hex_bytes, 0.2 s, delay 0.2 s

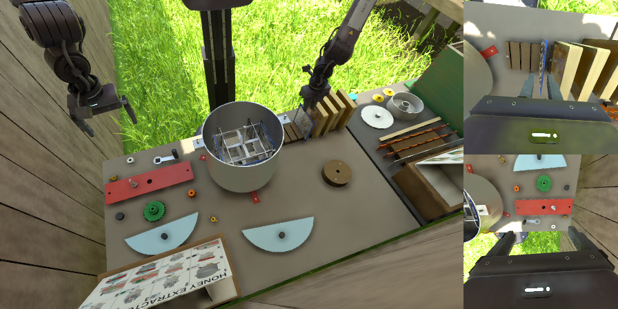R -348 515 421, 0 100 0, -93 0 -38, 110. L 328 765 715, 0 100 0, 95 0 31, 25. Base. Camera 945, -1 85 53, 100 1 0

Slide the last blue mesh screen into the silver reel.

8008008008008008000008117F28E08008027E3C5C800800800
